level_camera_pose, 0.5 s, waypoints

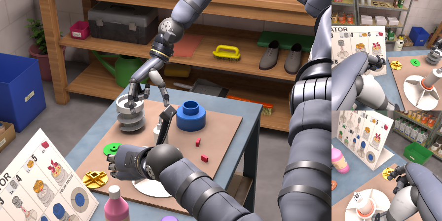R -74 822 1291, 18 84 -51, -98 10 -18, 54, tips 15 0 124, 15 94 125, 7 44 74, -10 41 66, -21 39 60. L -80 780 997, 21 71 67, 95 0 -30, 96, tips 15 12 123, 21 -106 124, 4 -106 125, -13 -107 122, -28 -104 102. Base. Camera 1040, -2 54 84, 100 4 0
R481705573518584449402510482054t500500500i500500500m500500500r500500500l500500500 L480695499521571567595500470096t500500500i500500500m500500500r500500500l500500500 B500500500

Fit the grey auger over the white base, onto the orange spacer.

R465719619504591458400503497055t500499500m500499499
